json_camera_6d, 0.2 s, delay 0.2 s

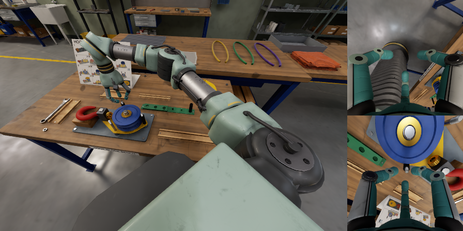R -274 -93 598, 2 65 76, -100 3 0, 32, tips 0 -25 146, 21 12 146, -21 12 146. L -561 205 225, 0 64 77, -67 -57 47, 57, tips 0 36 138, 32 -18 138, -32 -18 138. Base. Head -37 50. Camera 1361, 0 -64 -77
{"right": {"position": [-0.274, -0.093, 0.598], "rotation": [0.028, 0.758, -0.652, -0.999, 0.035, -0.002], "gripper": 0.032, "thumb": [0.000, -0.025, 0.146], "index": [0.021, 0.012, 0.146], "middle": [-0.021, 0.012, 0.146]}, "left": {"position": [-0.561, 0.205, 0.225], "rotation": [-0.739, 0.518, -0.431, -0.674, -0.567, 0.474], "gripper": 0.057, "thumb": [0.000, 0.036, 0.138], "index": [0.032, -0.018, 0.138], "middle": [-0.032, -0.018, 0.138]}, "base": [0.000, 0.000, 0.000], "head": [-0.646, 0.871]}

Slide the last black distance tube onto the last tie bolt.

{"right": {"position": [-0.176, -0.108, 0.591], "rotation": [0.507, 0.657, -0.558, -0.862, 0.397, -0.316], "gripper": 0.035, "thumb": [0.000, -0.026, 0.146], "index": [0.022, 0.012, 0.147], "middle": [-0.022, 0.012, 0.146]}, "left": {"position": [-0.560, 0.204, 0.225], "rotation": [-0.739, 0.517, -0.432, -0.674, -0.568, 0.473], "gripper": 0.057, "thumb": [0.000, 0.036, 0.138], "index": [0.032, -0.018, 0.138], "middle": [-0.032, -0.018, 0.138]}, "base": [0.000, 0.000, 0.000], "head": [-0.645, 0.871]}
